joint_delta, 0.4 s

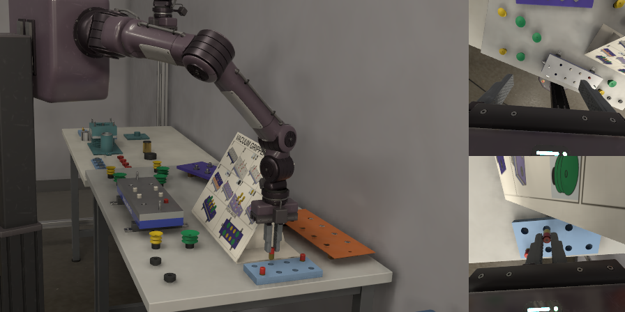R joints 76 78 -120 81 -46 4 24, 356 -537 66, 0 0 -100, 94 -33 0, 13. L joints 146 28 -132 98 -75 45 148, 487 181 494, 0 0 -100, 0 -100 0, 110. Torso joints 926. Base. Camera -649 -1555 640, 63 74 -23, 77 -64 4

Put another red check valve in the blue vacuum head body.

R534588535581434466574495 B500500500
